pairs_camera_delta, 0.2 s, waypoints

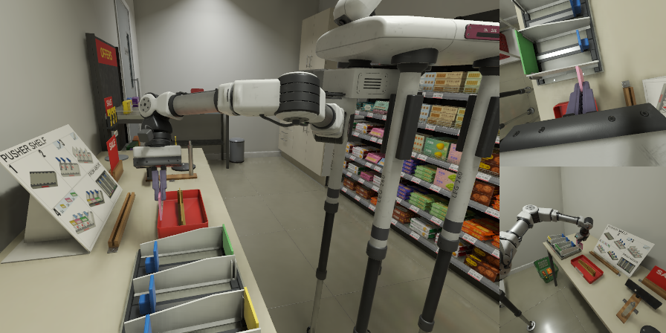R -220 72 670, 9 99 -11, -97 6 -25, 3. Base. Camera 404, 3 -95 -30

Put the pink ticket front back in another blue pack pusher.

position x=+47 y=+4 z=-46 rotation rx=+0.0 ry=+0.0 rz=-0.3 grip=-3 | base forward=+0 left=+0 turn_left=+0.0
